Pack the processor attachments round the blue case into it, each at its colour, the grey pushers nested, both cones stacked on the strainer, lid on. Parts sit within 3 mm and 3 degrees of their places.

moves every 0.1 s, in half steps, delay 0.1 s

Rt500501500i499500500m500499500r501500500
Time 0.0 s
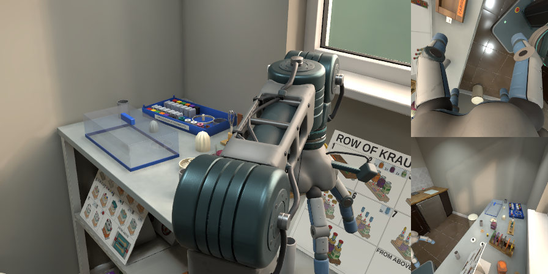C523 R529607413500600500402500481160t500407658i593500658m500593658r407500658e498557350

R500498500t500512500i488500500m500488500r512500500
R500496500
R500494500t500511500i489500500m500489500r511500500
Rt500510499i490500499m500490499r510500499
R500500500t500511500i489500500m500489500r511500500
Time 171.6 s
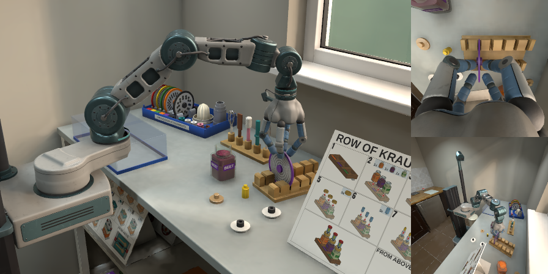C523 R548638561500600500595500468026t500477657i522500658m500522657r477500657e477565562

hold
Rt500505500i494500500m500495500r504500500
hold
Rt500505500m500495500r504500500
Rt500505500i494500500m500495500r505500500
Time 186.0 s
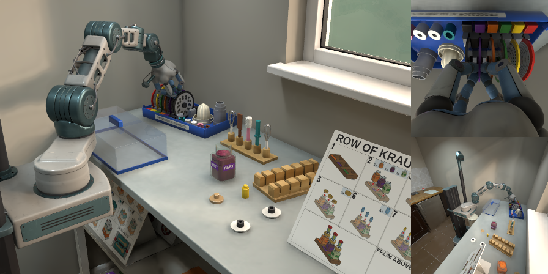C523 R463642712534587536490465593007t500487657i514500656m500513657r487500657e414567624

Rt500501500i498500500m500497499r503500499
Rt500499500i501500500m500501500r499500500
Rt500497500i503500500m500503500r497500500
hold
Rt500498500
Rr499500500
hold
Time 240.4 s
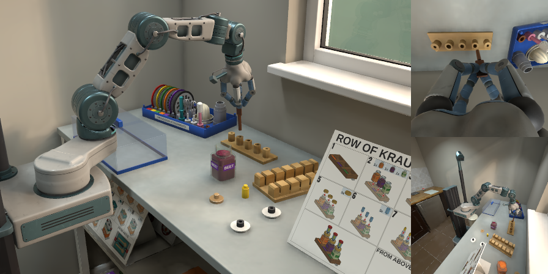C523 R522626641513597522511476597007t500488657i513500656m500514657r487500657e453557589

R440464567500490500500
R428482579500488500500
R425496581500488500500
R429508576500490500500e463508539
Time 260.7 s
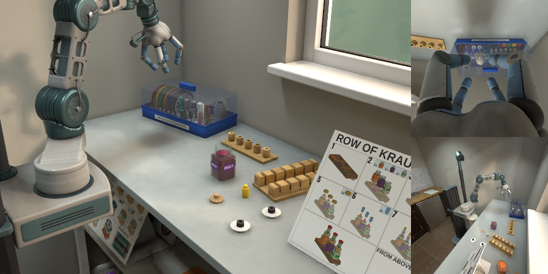C523 R458600669524594525495476597061t500460658i540500658m500540658r460500657e403545593

hold
hold
hold
hold
hold
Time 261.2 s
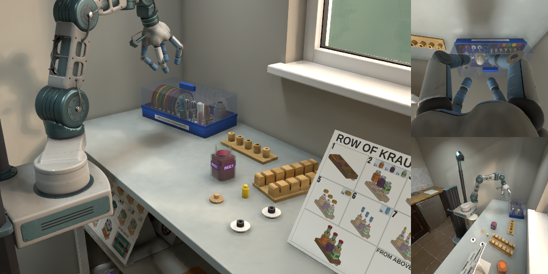C523 R458600669524594525495476597061t500460658i540500658m500540658r460500657e403545593

hold
hold
hold
hold
hold
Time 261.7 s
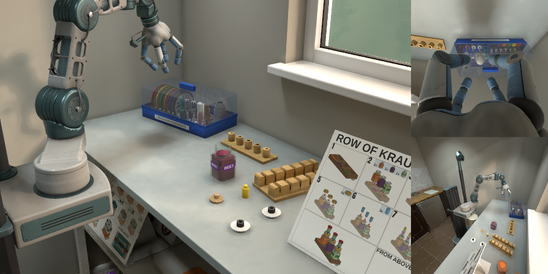C523 R458600669524594525495476597061t500460658i540500658m500540658r460500657e403545593

done
